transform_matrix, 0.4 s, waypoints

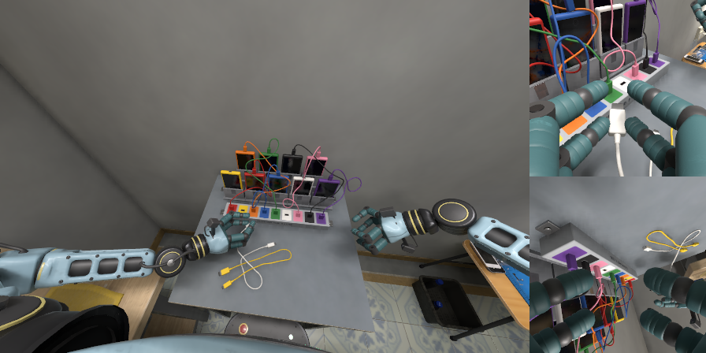R 393 -222 121, 7 74 -67, -90 34 27, 34, tips 19 -24 110, 19 26 111, -19 25 111, -19 -26 112. L 377 94 118, 65 -72 -24, -74 -67 1, 14, tips 19 15 132, 19 -15 131, -19 -14 133, -19 14 132. Base. Camera 130 9 623, 66 8 -75, 13 -99 0
right matrix: -0.424 -0.903 0.072 0.393 -0.589 0.336 0.735 -0.222 -0.688 0.269 -0.674 0.121; gripper: 0.034; thumb: 0.019 -0.024 0.110; index: 0.019 0.026 0.111; middle: -0.019 0.025 0.111; ring: -0.019 -0.026 0.112
left matrix: 0.171 -0.741 0.649 0.377 -0.170 -0.671 -0.721 0.094 0.971 0.013 -0.241 0.118; gripper: 0.014; thumb: 0.019 0.015 0.132; index: 0.019 -0.015 0.131; middle: -0.019 -0.014 0.133; ring: -0.019 0.014 0.132
base: 0.000 0.000 0.000

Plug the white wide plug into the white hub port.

right matrix: -0.167 -0.984 0.067 0.381 -0.834 0.178 0.522 -0.150 -0.526 0.031 -0.850 0.095; gripper: 0.014; thumb: 0.019 -0.014 0.109; index: 0.019 0.015 0.109; middle: -0.019 0.015 0.109; ring: -0.019 -0.017 0.109
left matrix: 0.122 -0.821 0.558 0.358 -0.167 -0.571 -0.804 0.102 0.978 0.005 -0.207 0.141; middle: -0.021 -0.004 0.129; ring: -0.020 0.003 0.129
